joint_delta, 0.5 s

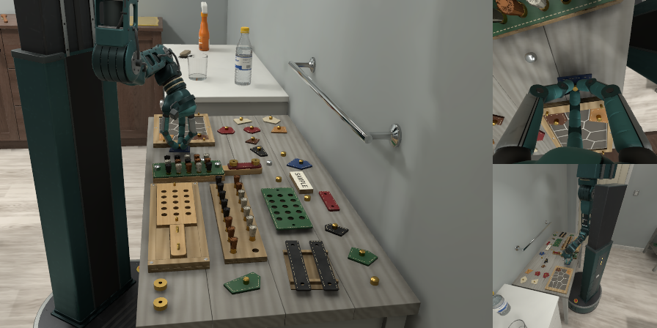R joints -107 -17 102 -38 -100 -71, 92 181 34, 0 0 -100, -100 6 0, 7, tips 0 -11 153, 11 6 152, -10 6 152. Torso joints 762. Base. Camera 821 -853 576, -40 81 -43, 89 46 5

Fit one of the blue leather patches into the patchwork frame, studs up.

R478558567473549244493t500508496i493495496m507495496 B500500500
